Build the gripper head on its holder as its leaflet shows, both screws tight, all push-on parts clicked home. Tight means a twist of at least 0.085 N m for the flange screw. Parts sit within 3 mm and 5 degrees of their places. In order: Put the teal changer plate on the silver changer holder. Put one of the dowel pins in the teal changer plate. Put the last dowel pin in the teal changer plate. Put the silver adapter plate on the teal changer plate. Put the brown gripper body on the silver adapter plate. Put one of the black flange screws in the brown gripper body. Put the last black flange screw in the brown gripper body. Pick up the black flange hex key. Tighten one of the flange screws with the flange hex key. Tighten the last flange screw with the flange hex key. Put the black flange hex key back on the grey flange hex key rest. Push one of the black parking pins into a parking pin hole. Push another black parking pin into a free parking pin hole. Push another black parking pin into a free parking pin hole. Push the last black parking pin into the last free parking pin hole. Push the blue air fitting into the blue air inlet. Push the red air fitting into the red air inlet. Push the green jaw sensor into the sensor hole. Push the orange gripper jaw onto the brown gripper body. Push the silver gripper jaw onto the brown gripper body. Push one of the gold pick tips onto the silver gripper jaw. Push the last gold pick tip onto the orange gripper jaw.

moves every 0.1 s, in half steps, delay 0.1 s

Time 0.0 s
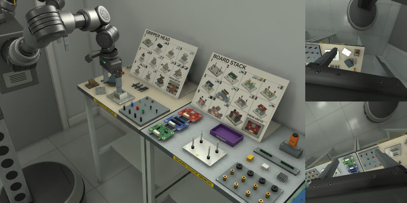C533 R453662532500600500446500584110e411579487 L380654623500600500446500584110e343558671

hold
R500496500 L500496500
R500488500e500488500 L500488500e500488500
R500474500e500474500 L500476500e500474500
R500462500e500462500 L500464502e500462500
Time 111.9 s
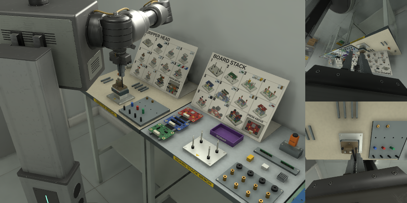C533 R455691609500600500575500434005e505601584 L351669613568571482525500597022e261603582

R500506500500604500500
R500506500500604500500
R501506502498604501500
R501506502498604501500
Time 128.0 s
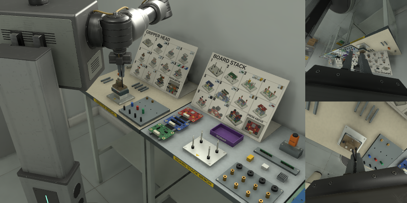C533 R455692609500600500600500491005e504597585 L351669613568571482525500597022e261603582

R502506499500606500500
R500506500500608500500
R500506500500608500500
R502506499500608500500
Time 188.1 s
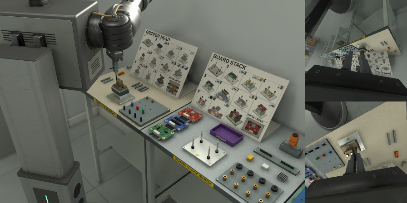C533 R446690619500600500450500586005e485581591 L351669613568571482525501597022e261604582

R500500500
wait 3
R500502500
R500504500
R500506500
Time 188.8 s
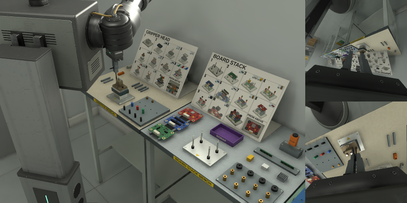C533 R446690620500600500447500585005e485581591 L351669613568571482525500597022e261604582

R500506500
R500506500
R502506499
R502506499500504500500
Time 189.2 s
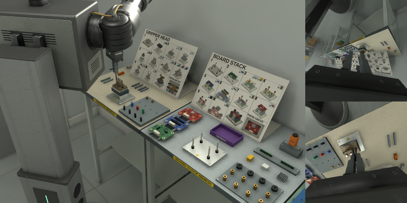C533 R446692620500600500447500585005e484582591 L351669613568571482525500597022e261604582

R502508499500514500500
R502508499500538500500
R502506499500570500500
R500506500500594500500
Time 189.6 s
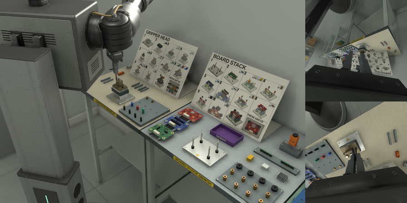C533 R446692620500600500458500591005e485583591 L351669613568571482525500597022e261604582

R502506499498602501500
R500506500500604500500
R500506500500604500500
R500506500500604500500
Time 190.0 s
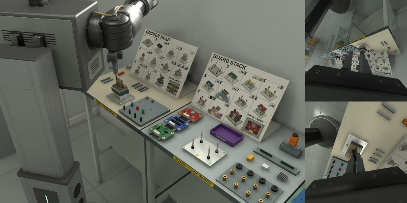C533 R446692620500600500525500597005e488588591 L351669613568571482525500597022e261604582

R502508499501604502500
R500506497501604502500
R500506500500604500500
R502506499498604501500
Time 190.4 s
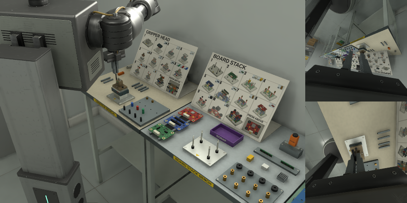C533 R446692619500600501578499563005e491594590 L351669613568571482525500597022e261604582

R502506499498604501500
R499506498500604500500
R499506498500604500500
R499506498500604500500
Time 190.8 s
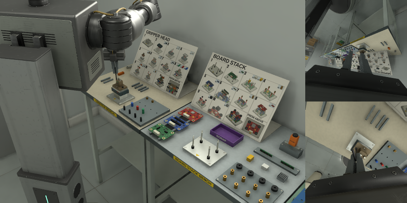C533 R446692619500600500599500485005e492600589 L351669613568571482525500597022e261604582

R500506500498604501500
R500506500498602501500
R502506499500602503500
R500506497501602502500
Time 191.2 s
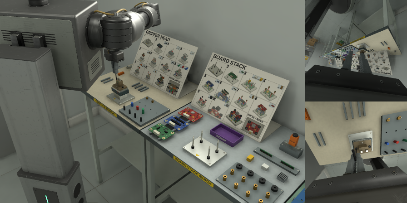C533 R446692620501600500563500423005e493605588 L351669613568571482525500597022e261604582

R499506498500604500500
R500506500498604501500
R500506500498604501500
R500506500498604501500
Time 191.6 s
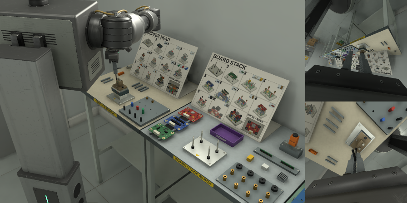C533 R446692620501600500496500400005e493610587 L351669613568571482525500597022e261604582

R500506500498604501500
R500506497501604502500
R502506499501602502500
R500506500498604501500
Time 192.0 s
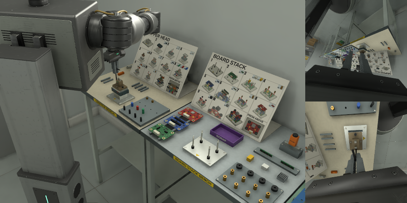C533 R446692620500600500430500429005e493612587 L351669613568571482525500597022e261604582

R500506500498604501500
R500506500500598500500
R500506500500566500500
hold
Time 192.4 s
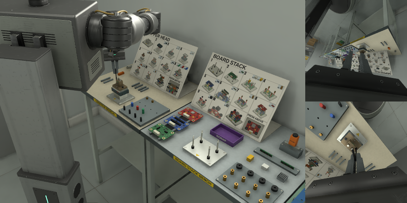C533 R446692620500600500401500485005e493612587 L351669613568571482525500597022e261604582

R500506500500506500500
hold
hold
R500500500500494500500
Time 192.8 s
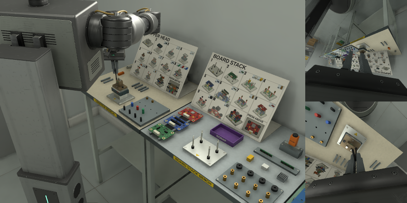C533 R446692620500600500400500505005e493612587 L351669613568571482525500597022e261604582

R500498500500490500500e503490500
R500494500500488500500e504480502
R500490500500488500500
R500490500500478500500e504464505
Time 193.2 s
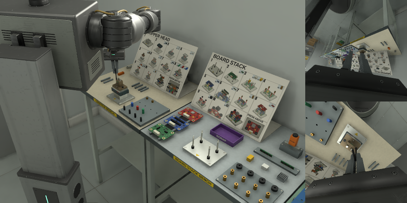C533 R446691620500600500400500498005e493610587 L351669613568571482525501597022e261604582

R499494498500462500500e499450508
R500496500500430500500e496448508
R499498498500402500500
R502500499500388500500
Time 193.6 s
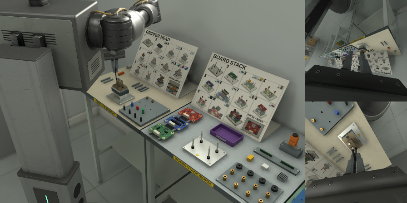C533 R446690620500600500408500461005e493601589 L351669613568571482525500597022e261604582

R502500499500388500500e495474504
R502498499500386500500
R500498500500384500500
R500500500500386500500e489470505
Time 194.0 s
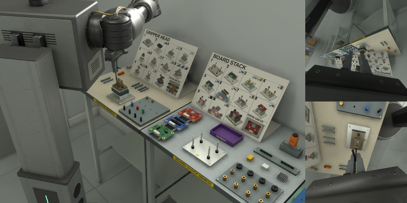C533 R446690619500600500465500406005e492596589 L351669613568571482525501597022e261604582

R500500500500384500500
R500500500500384500500
R502498499500384500500
R502500499500386500500e485466503
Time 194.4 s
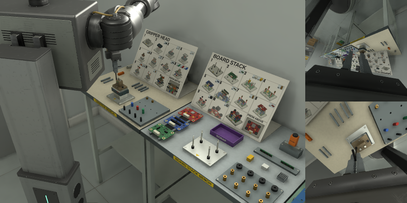C533 R446690620500600500545500411005e489590590 L351669613568571482525500597022e261604582

R500500500500386500500
R500500500500386500500
R499498498500386500500
R500498500500386500500e493484500
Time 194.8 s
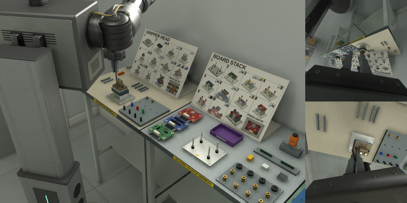C533 R446691619500600500593500463005e486584591 L351669613568571482525500597022e261604582

R502500499500384500500e500498500
R502500499500386500500e504502499
R502500499500386500500e500498500
R502500499500384500500e504502499
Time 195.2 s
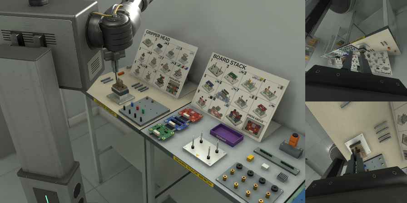C533 R446690619500600500585500552005e485582591 L351669613568571482525500597022e261604582

R500498500500386500500e504502499
R500500500500384500500e500500500
R500500500500386500500e500500500
R500500500500386500500e500500500
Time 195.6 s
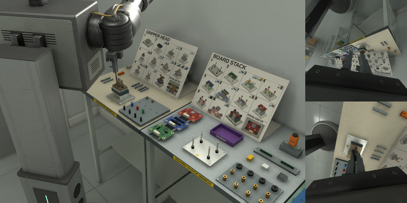C533 R446690619500600500520500598005e485582591 L351669613568571482525500597022e261604582

R502500499500390500500e500504500
R501500502500416500500
R500500500500450500500
R500498500500476500500
